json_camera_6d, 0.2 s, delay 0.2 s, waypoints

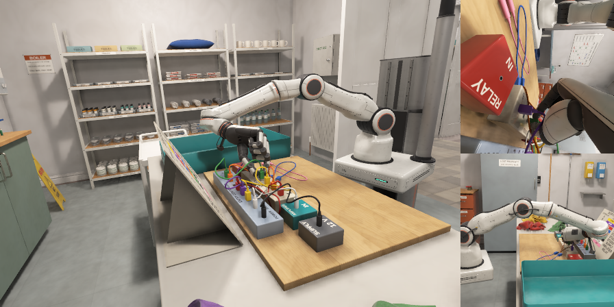R 99 59 839, 16 78 -61, 98 -18 3, 0, tips 19 53 176, 22 83 179, 9 64 89, -14 61 79, -31 59 72. Base. Camera 388, -6 -96 -29
{"arm": {"position": [0.099, 0.059, 0.839], "rotation": [0.086, 0.601, 0.794, 0.984, -0.176, 0.026], "gripper": 0.000, "thumb": [0.019, 0.053, 0.176], "index": [0.022, 0.083, 0.179], "middle": [0.009, 0.064, 0.089], "ring": [-0.014, 0.061, 0.079], "little": [-0.031, 0.059, 0.072]}, "base": [0.000, 0.000, 0.000]}

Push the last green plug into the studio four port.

{"arm": {"position": [0.099, 0.061, 0.838], "rotation": [0.091, 0.599, 0.796, 0.984, -0.176, 0.019], "gripper": 0.008, "thumb": [0.022, 0.045, 0.177], "index": [0.022, 0.087, 0.178], "middle": [0.008, 0.063, 0.100], "ring": [-0.014, 0.057, 0.093], "little": [-0.030, 0.056, 0.084]}, "base": [0.001, -0.001, 0.000]}
